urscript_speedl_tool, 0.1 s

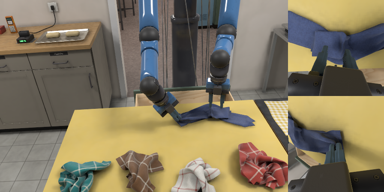R 96 711 920, 51 85 16, -77 53 -35, 3. L 275 680 955, 1 100 0, -97 1 26, 37. Base. Camera 1547, -4 54 84, 100 7 0

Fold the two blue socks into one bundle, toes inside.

speedl(in_tool([0.000, 0.000, 0.000, 0.00, 0.00, 0.00]), a=5) # right
rq_move(255) # right
speedl(in_tool([-0.001, -0.176, -0.011, 0.01, 0.04, 0.32]), a=5) # left
rq_move(155) # left
set_base([0.000, 0.000, 0.00])
